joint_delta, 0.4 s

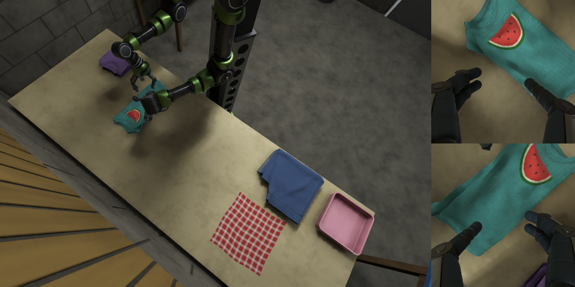R joints -23 -1 93 29 -112 34, 395 -14 98, 17 21 -96, 98 -18 13, 69, tips 0 -44 146, 12 43 147, -12 42 147. L joints 4 -8 99 44 -102 55, 425 141 104, 24 -18 -96, -51 -86 4, 69, tips 0 44 146, 12 -42 147, -12 -43 147. Torso joints 762. Base. Camera 436 755 1113, -23 -28 -93, -89 45 8

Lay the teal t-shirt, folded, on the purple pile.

R544555411432491291501t500500500i500500500m500500500 L455502481442467369501t500500500i500500500m500500500 B500500500
